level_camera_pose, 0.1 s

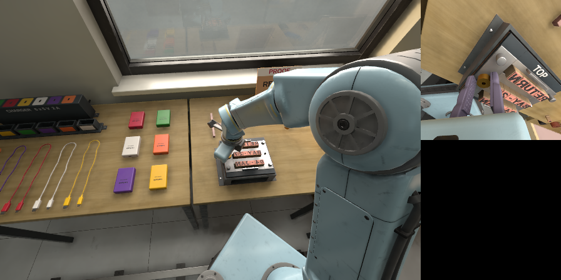R 69 544 323, 0 100 1, 54 -1 84, 27. Base. Camera 627, 0 82 57, 100 0 0
R517636331500600501554499584027 B500500500

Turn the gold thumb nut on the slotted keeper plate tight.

R516636331500600501515499599027
